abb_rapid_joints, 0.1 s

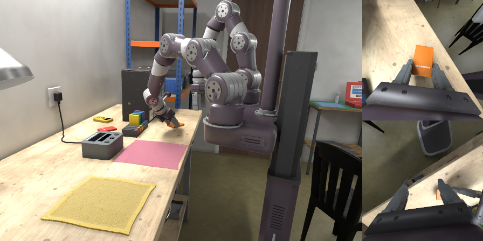R joints 14 12 11 133 -1 29 -6, 300 -253 281, -9 1 -100, 13 99 0, 76. L joints -26 47 24 82 74 46 35, 410 -156 197, -18 -68 -71, -95 30 -5, 51. Torso joints 774. Base. Camera -132 966 562, 39 -88 -27, -91 -41 4
T_ROB_R: MoveAbsJ [14.2,11.7,11.1,133.4,-1.2,28.9,-5.6], vmax, fine, tool0;
T_ROB_R: g_MoveTo 76.0;
T_ROB_L: MoveAbsJ [-26.3,46.6,23.5,82.3,73.7,45.9,35.2], vmax, fine, tool0;
T_ROB_L: g_MoveTo 50.9;
Set_torso [773.8];
Set_base [0.0,0.0,0.0];

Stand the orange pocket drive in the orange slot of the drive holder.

T_ROB_L: MoveAbsJ [-23.7,38.6,25.3,86.9,69.2,47.3,23.5], vmax, fine, tool0;
T_ROB_L: g_MoveTo 40.9;
Set_base [-0.1,0.0,0.0];
